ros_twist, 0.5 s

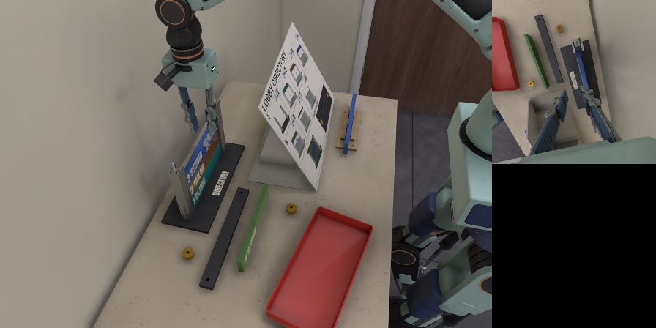R 636 38 243, -1 0 -100, 100 0 -1, 32. Base. Camera 309 646 812, 24 -65 -72, -96 -29 -7

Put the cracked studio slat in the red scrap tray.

twist: {linear: {x: 0.061, y: -0.044, z: -0.010}, angular: {x: 0.00, y: 0.00, z: 0.00}}
gripper: {position: 0.032}
cmd_vel: {linear: {x: 0.000, y: 0.000}, angular: {z: 0.000}}
